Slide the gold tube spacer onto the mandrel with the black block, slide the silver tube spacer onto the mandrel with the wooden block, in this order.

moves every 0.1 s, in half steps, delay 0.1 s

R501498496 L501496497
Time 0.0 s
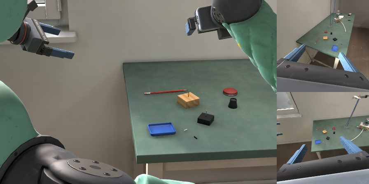C526 R543586505498549587598485511110e609642389 L447619568575541552543529415110e303669529

L509502501
L520510510
L542522521499498498500
L563536535497498497500
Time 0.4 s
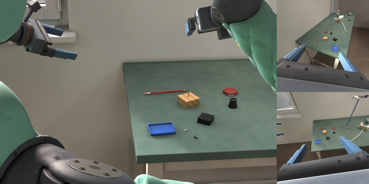C526 R543586505498549587598485511110e609642389 L449621569575541552543529415110e305670530

L579546544494498496500
L583548547494498494466
L585548546495496493500
L583548547495496493460
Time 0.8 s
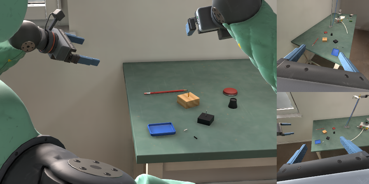C526 R544586505498549587598485511110e609642390 L465631579576540552546524414110e320680534

R499496496 L583550547495496493460
L583550549494496494460
L586552550494496494460
L585550548495496493500
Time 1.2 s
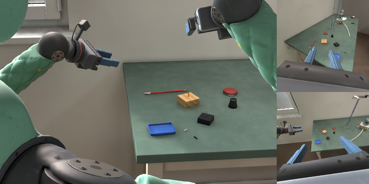C526 R544586505498549587598485511110e609642390 L483642589576539552549519415030e338690535

L583554549495496491500
L581552547495496491500
L582552549495498493500
L583552549495498493500
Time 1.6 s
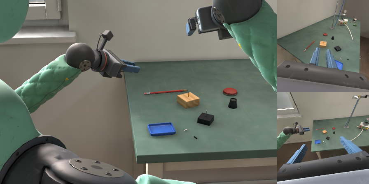C526 R544586505498549587598485511110e609642390 L501653600577537552551513415022e355698534

L580554550494496494500
L582556549494496494500
L577554549495496493500
L577556549495496493500
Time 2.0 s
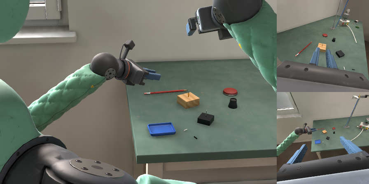C526 R544586505498549587598485511110e609642390 L518665610577537552553507416022e372701533

L577558549495496493500
L575556548495496493500
L564552541
L553544534499498496500
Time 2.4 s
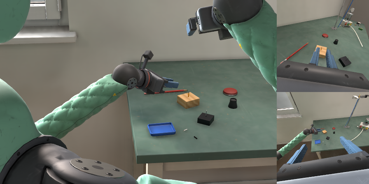C526 R544586505498549587598485511110e609642390 L534677620578535552555502417022e388703532

L537534527499498496500
L522524520
L510510511
hold
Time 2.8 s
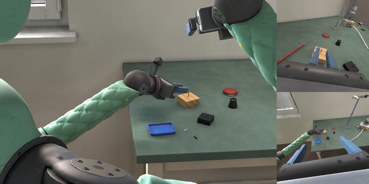C526 R544586505498549587598485511110e609642390 L542684625578534553556501417022e397702531

hold
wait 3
L494494500
hold
hold
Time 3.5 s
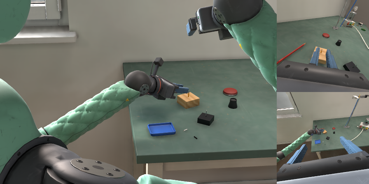C526 R544586505498549587598485511110e609642390 L542684625578534553556501417022e397702531

hold
L506508504
L514520510499500498500
L517528513
L517524513
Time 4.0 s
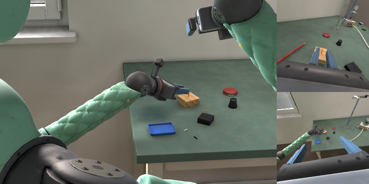C526 R544586505498549587598485511110e609642390 L544686626578534553556500417022e399702531

L514518510
L510510509
L504502505
L501498502
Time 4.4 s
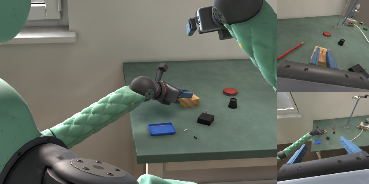C526 R544586505498549587598485511110e609642390 L547691629578534553556500417022e402701531

hold
L497498499500500500478
hold
hold
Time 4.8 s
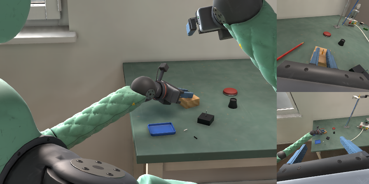C526 R544586505498549587598485511110e609642390 L547691629578534553556500417020e402701531

hold
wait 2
L498484501
L498472501
L497458499
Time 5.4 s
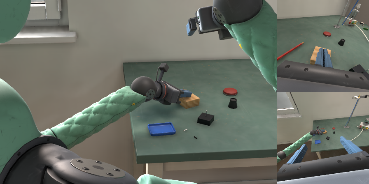C526 R544586505498549587598485511110e609642390 L547690629578534553556500417003e402701531

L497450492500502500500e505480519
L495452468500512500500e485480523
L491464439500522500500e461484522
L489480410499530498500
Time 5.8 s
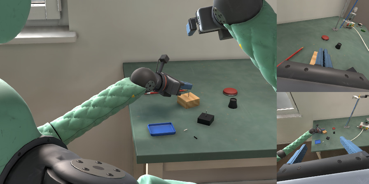C526 R544586505498549587598485511110e609642390 L547682627579534551554500416003e401698534

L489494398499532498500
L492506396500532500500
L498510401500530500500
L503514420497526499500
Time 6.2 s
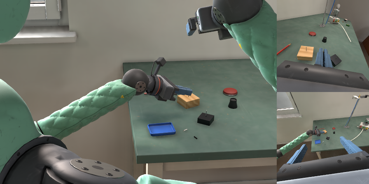C526 R544586504498549587598485511110e609642390 L546680608588534533535500406003e389699536

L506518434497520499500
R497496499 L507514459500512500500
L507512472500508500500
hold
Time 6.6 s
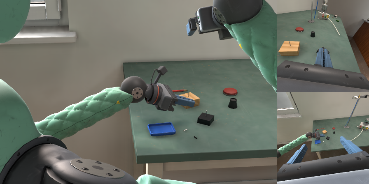C526 R544586505498549587598485511110e609642390 L547684595592534521522500403003e384699536

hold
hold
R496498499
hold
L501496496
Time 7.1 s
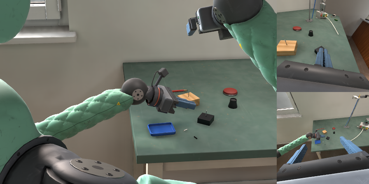C526 R544586505498549587598485511110e609642389 L548684593592534519521499402003e384699536

hold
hold
hold
L496494501
L498490501
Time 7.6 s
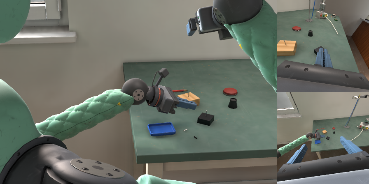C526 R544586505498549587598485511110e609642389 L548684593592534519521499402003e385699536

L498486501502504499500
L498486501502512499500
L498486505500522500500
L499488509498532501500
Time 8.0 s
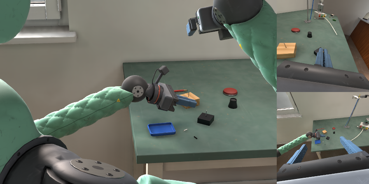C526 R544586505498549587598485511110e609642390 L548682593593534515515500401003e384697537

L499490515500542500500
L498494518500548500500
L500500519500554500500
L501502521500556500500
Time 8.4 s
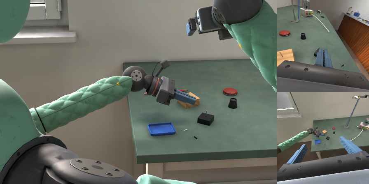C526 R544586505498549587598485511110e609642389 L548682596593534487486500401003e387689544

L500506519499550498500
L500510513502538499500
L500512506502524499500
L499506503500514500500
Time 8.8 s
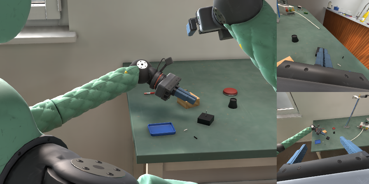C526 R544586505498549587598485511110e609642390 L549684600584534458455501411003e401682547

L500502500
hold
hold
hold
hold
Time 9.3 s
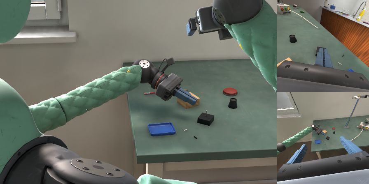C526 R544586504498549587598485511110e609642389 L550685600582533454452500412003e404680548

hold
L496498501
L494498502
hold
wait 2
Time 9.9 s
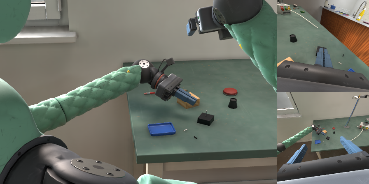C526 R544586505498549587598485511110e609642389 L549685601583533455452500412003e404680548

L509496490
L524498483
L536498476
R497496499 L538498476499500498500
L536498476
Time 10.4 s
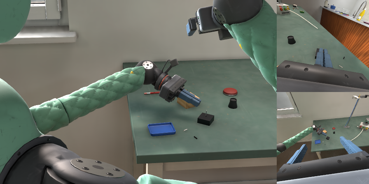C526 R544586505498549587598485511110e609642389 L554685598583533455452500412003e407680547

L527498482
L515500488
L504502494
L496502499
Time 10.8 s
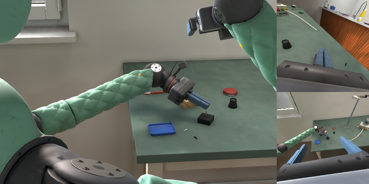C526 R544586505498549587598485511110e609641390 L560686594583533454452500413003e412680546

hold
hold
hold
hold
L498498501
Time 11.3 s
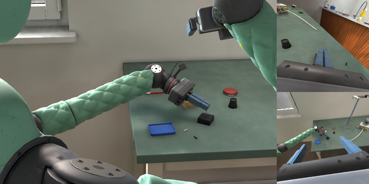C526 R544586504498549587598485511110e609641389 L560687594583533454452500412003e412680546

L498500501
L498504501
L497506499
L497506499
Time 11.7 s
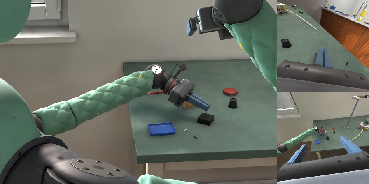C526 R544586505498549587598485511110e609642390 L560688595583533454452500412003e412681546

L497508499
L497508499
L497510499
L497508499
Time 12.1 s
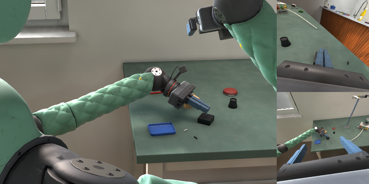C526 R544586505498549587598485511110e609642390 L560690595583533454452500412003e412681545

L497508499
L497506499
L497508499
L496508499
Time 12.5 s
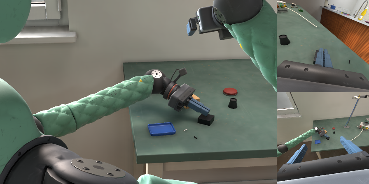C526 R544586504498549587598485511110e609642389 L560692594583533454452500412003e412682544

hold
L498500501
hold
hold
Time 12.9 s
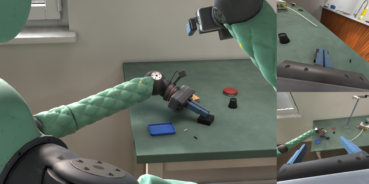C526 R544586504498549587598485511110e609641390 L560694595583533454452500413003e412682544

L497496499
L497496499500500500519
hold
hold
hold
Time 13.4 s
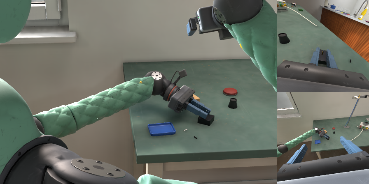C526 R544586505498549587598485511110e609642390 L560694595583533454452500413022e413682544

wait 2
L496486499
L496476499
L497460499e517490500
L497456497503502501500
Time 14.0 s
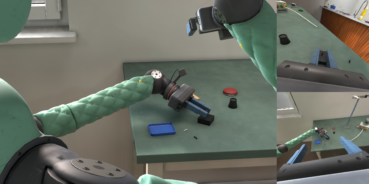C526 R544586505498549587598485511110e609641390 L560692595583533454452500412022e412682545

L493458492507514508500
L485464488513530519500
L479470484520546527500
L472480480528554530500
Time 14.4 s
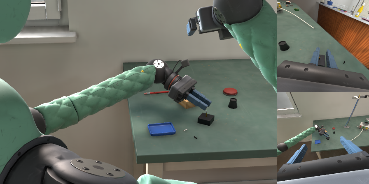C526 R544586504498549587598485511110e609642389 L559684593576540448443501418022e415675548

L467486480532556529500
L465490479535558528500
L465496481538558523500
L466498482539558520500
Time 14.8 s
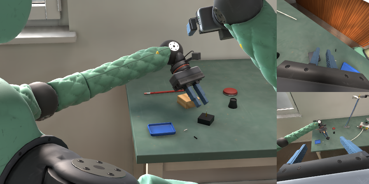C526 R544586505498549587598485511110e609641390 L554682589543564437416502445022e424657554

L467498486541556515500
L469500486543558512500
L470504487543558508500
L473504489544556503500
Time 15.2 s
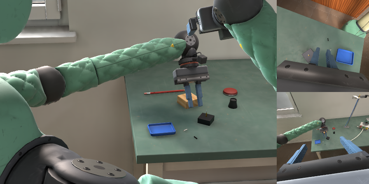C526 R544586505498549587598485511110e609641390 L547682587511585448401502483022e429646556

L473504491544556497500
L476506492542556493500
L480510490541556490500
L482510492540556486500e465504510
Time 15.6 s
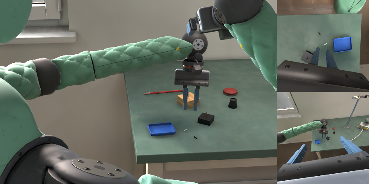C526 R544586504498549587598485511110e609641390 L543684585496597475403502523022e424642560

L486514490538558482500
L488516490537556478500
L490518491533554473500
L491522488528552473500
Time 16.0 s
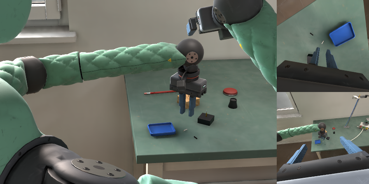C526 R544586504498549587598485511110e609641390 L540687583503600504420500560022e413642563

L496526489523546475500
L498528490517538477500
L500522494511526483500
L499516496505514490500
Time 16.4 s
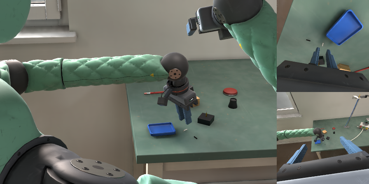C526 R544586504498549587598485511110e609642389 L540693581524596517445500583022e400646564

L501506496502506495500
hold
L497496499
hold
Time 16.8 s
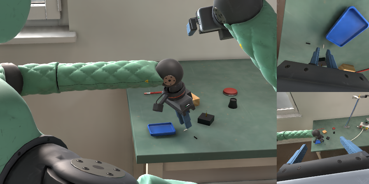C526 R544586505498549587598485511110e609642389 L540695580530594517450500587022e397648564

L498498501
L501504502500494500500
L501510504500486500500
L501514504500482500500
L501514504499482498500
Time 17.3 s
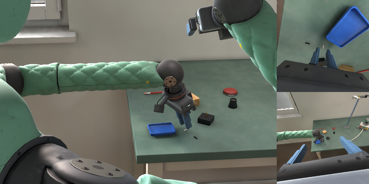C526 R544586504498549587598485511110e609642389 L540697581529594519446500584022e398649564

L501512502499488498500
L498510501
L497508499
hold
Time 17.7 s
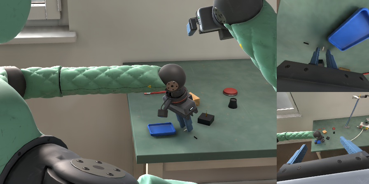C526 R544586505498549587598485511110e609642390 L541700581528594521439500579022e399650563

L497500499
L497500499500500500478
hold
hold
hold
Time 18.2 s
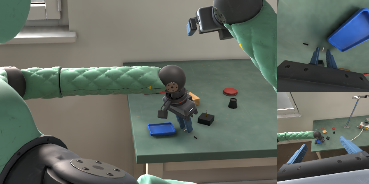C526 R544586504498549587598485511110e609642389 L541700581528594521439500579012e399650563

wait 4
L497494499
L497486499
L497474499
L496466501499498503500e516496498
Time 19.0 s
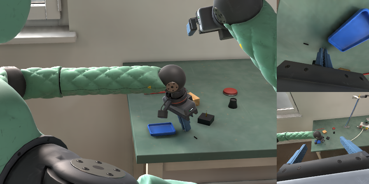C526 R544586505498549587598485511110e609642390 L541700581528594521439500579003e399650563

L493462505492484507500
L489462510486468514500
L485466516480454520500
L482472521474446522500
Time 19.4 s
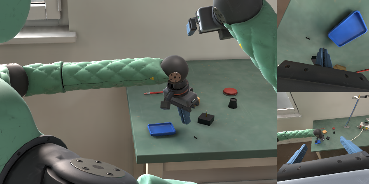C526 R544586504498549587598485511110e609641389 L540693582521596519431501572003e402647564

L483480523471442519500
L484482525469442515500
L482484526467442514500
L484484525465442510500
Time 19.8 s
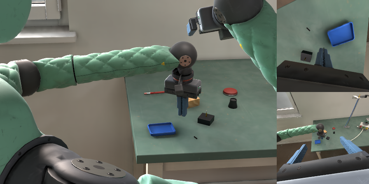C526 R544586505498549587598485511110e609641390 L537689587503600503408501540003e410645563

L488488526466442506500
L489490527465442502500e531522485
L491490527463442498500
L491492529464442494500
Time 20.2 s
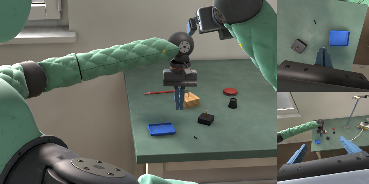C526 R544586504498549587598485511110e609641390 L535687593502598479400501499003e415646561

L494492532465440491500
L497492533467442486500
L500494534469442484500
L500492536469442479500
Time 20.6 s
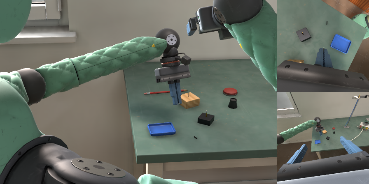C526 R544586505498549587598485511110e609641390 L534686599520589459410501457003e412652560

L502494540470440477500
L501494544475440473500
L503494544479442471500
L503494544480442469500
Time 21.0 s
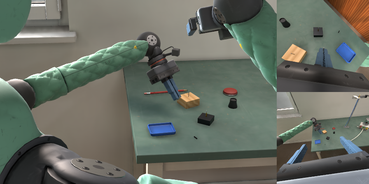C526 R544586505498549587598485511110e609641389 L535685608551574457435501424003e403661558

L504494547484442467500
L506494551488442466500e469568467
L506494551492444465500
L508498546495448468500
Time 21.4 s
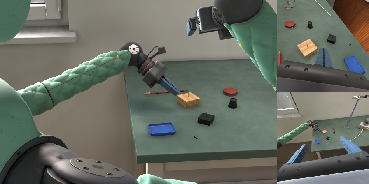C526 R544586505498549587598485511110e609642389 L536684618580556476471500404003e393673554

L507498538497458474500
L509498531499468479500
L507498521502480487500
L505500513502488493500
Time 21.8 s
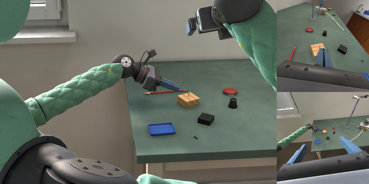C526 R544586505498549587598485511110e609642389 L537684626592538501501499400003e388683548

L502496506501494496500
hold
L497496499
hold
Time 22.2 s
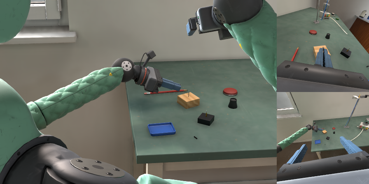C526 R544586505498549587598485511110e609642389 L538684628593535506507500400003e389685547

hold
hold
hold
L499496496
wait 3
L515500499
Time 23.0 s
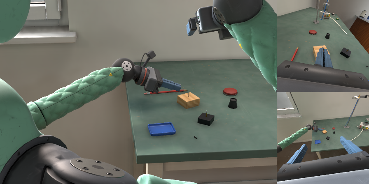C526 R544586505498549587598485511110e609642389 L538684628593535506507500400003e388685547

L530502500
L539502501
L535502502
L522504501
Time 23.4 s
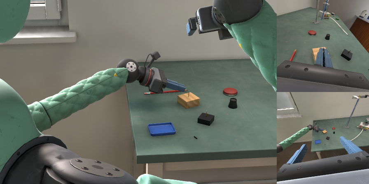C526 R544586505498549587598485511110e609642389 L543685628593535506507500400003e393684547

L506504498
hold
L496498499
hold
